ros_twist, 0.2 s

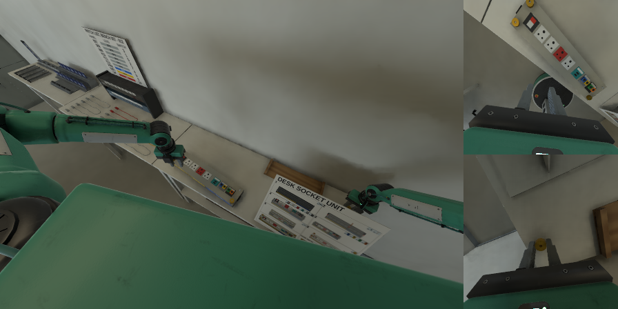R 499 -517 37, 0 0 -100, 47 88 0, 23. L 428 359 235, 0 0 -100, 21 -98 0, 32. Base. Head 14 55. Camera 126 17 855, 55 14 -82, 24 -97 0

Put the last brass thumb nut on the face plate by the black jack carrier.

right_twist: {linear: {x: 0.013, y: 0.055, z: 0.198}, angular: {x: 0.00, y: 0.00, z: 0.00}}
right_gripper: {position: 0.000}
left_twist: {linear: {x: 0.000, y: 0.000, z: 0.000}, angular: {x: 0.00, y: 0.00, z: 0.00}}
left_gripper: {position: 0.032}
cmd_vel: {linear: {x: 0.000, y: 0.000}, angular: {z: 0.00}}
head: {pan: 0.00, tilt: 0.00}
